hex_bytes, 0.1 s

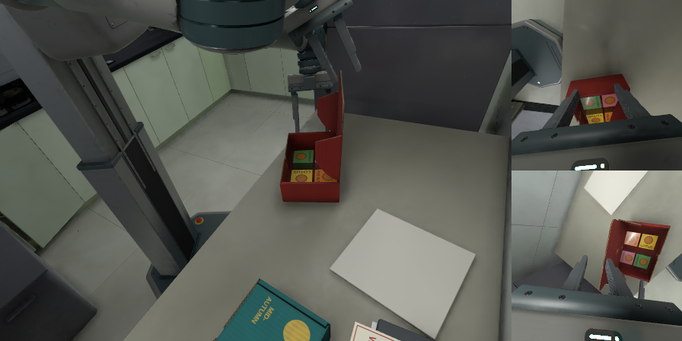R 152 276 620, 40 91 -7, -90 41 17, 42. L 89 506 760, -6 94 -32, 98 0 -18, 80. Base. Camera 585, -12 65 76, 98 18 0

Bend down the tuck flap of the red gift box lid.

7FE8588A1800800800AC68008008008008008005E0800800800
